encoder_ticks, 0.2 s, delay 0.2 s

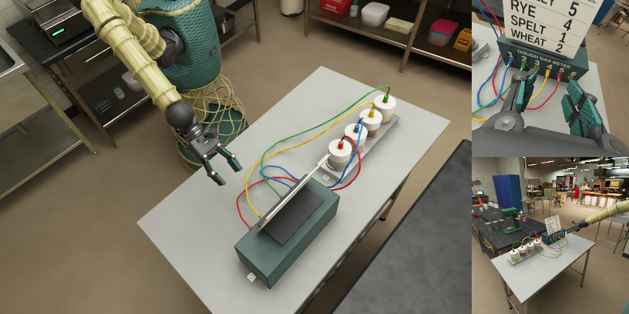R joints 168 30 -26 105 18 -2 134, 746 -682 196, 76 -21 -62, -26 -97 1, 57. Torso joints 480. Camera 1143 -1057 968, -42 45 -79, 85 51 -15
3962,2393,1752,3240,2251,2027,3570,57,480

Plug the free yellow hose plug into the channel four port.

done
